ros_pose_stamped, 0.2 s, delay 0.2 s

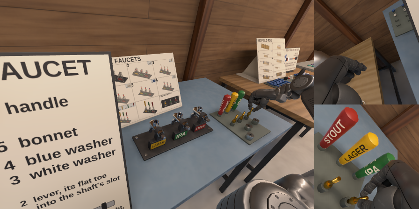R 160 -827 82, 3 -19 -98, 97 -25 8, 0, tips 15 38 125, 17 55 126, 6 43 66, -10 41 59, -21 41 53. L 339 268 238, 0 0 -100, -100 0 0, 96, tips 15 12 123, 21 -106 124, 4 -106 125, -13 -107 122, -28 -104 102. Base. Head -45 29. Camera 126 -66 441, 55 -61 -57, -70 -71 10
right_pose: {position: {x: 0.1599, y: -0.8273, z: 0.0821}, orientation: {x: 0.788, y: 0.607, z: -0.045, w: 0.085}}
right_gripper: {position: 0.0000}
right_thumb: {thumb_x: 0.0149, thumb_y: 0.0375, thumb_z: 0.1247}
right_index: {index_x: 0.0169, index_y: 0.0547, index_z: 0.1260}
right_middle: {middle_x: 0.0064, middle_y: 0.0432, middle_z: 0.0657}
right_ring: {ring_x: -0.0101, ring_y: 0.0409, ring_z: 0.0585}
right_little: {little_x: -0.0212, little_y: 0.0406, little_z: 0.0529}
left_pose: {position: {x: 0.3390, y: 0.2677, z: 0.2375}, orientation: {x: -0.708, y: 0.706, z: -0.002, w: 0.001}}
left_gripper: {position: 0.0960}
left_thumb: {thumb_x: 0.0151, thumb_y: 0.0120, thumb_z: 0.1231}
left_index: {index_x: 0.0211, index_y: -0.1057, index_z: 0.1242}
left_middle: {middle_x: 0.0040, middle_y: -0.1062, middle_z: 0.1253}
left_ring: {ring_x: -0.0125, ring_y: -0.1069, ring_z: 0.1215}
left_little: {little_x: -0.0281, little_y: -0.1044, little_z: 0.1022}
base: {forward: 0.0000, left: 0.0000, turn_left: 0.000}
head: {pan: -0.778, tilt: 0.504}

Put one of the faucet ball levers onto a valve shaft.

right_pose: {position: {x: 0.1657, y: -0.8145, z: 0.1281}, orientation: {x: 0.789, y: 0.607, z: -0.042, w: 0.085}}
right_thumb: {thumb_x: 0.0158, thumb_y: 0.0450, thumb_z: 0.1218}
right_index: {index_x: 0.0179, index_y: 0.0469, index_z: 0.1234}
right_middle: {middle_x: 0.0064, middle_y: 0.0442, middle_z: 0.0650}
right_ring: {ring_x: -0.0104, ring_y: 0.0412, ring_z: 0.0582}
right_little: {little_x: -0.0211, little_y: 0.0414, little_z: 0.0521}
left_pose: {position: {x: 0.3390, y: 0.2680, z: 0.2374}, orientation: {x: -0.708, y: 0.706, z: -0.002, w: 0.001}}
base: {forward: 0.0001, left: -0.0001, turn_left: 0.000}
head: {pan: -0.776, tilt: 0.504}
